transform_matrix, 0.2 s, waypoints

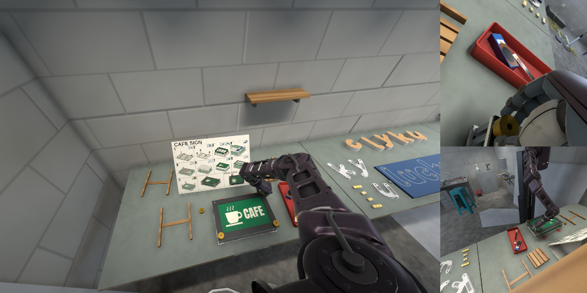R 407 -435 896, 0 0 -100, -54 -84 0, 18, tips 12 23 105, 21 53 105, 4 55 105, -9 36 47, -18 35 43. Base. Head -28 42. Camera 126 -43 1606, 66 -34 -67, -47 -89 0
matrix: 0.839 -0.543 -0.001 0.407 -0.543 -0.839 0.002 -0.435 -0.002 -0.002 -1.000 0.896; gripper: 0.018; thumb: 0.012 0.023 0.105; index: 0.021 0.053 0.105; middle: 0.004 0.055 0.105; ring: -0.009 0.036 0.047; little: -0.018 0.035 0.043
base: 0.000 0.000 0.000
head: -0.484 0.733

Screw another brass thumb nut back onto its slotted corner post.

matrix: 0.565 -0.825 -0.002 0.406 -0.825 -0.565 0.004 -0.434 -0.004 0.000 -1.000 0.895; gripper: 0.004; thumb: 0.013 0.029 0.103; index: 0.020 0.049 0.105; middle: 0.004 0.052 0.104
